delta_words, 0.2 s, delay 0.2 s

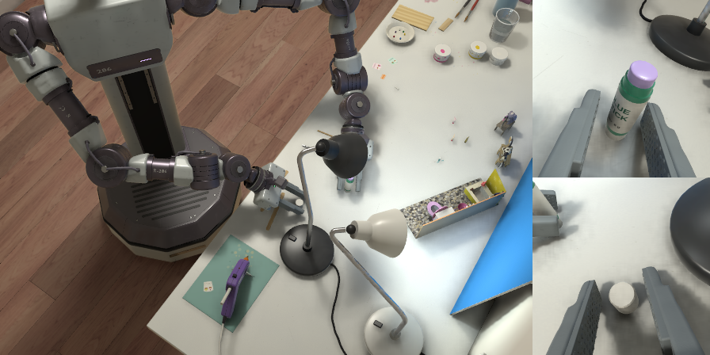R 81 1351 665, 79 59 -16, -21 0 -98, 38. L 202 1347 703, -9 41 -91, -100 -1 9, 38. Camera 1364, -1 88 48, 100 1 0

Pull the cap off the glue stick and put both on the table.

R left 22 up 20 away 4 tipaway 0 open 4 L right 1 up 15 away 25 open 4
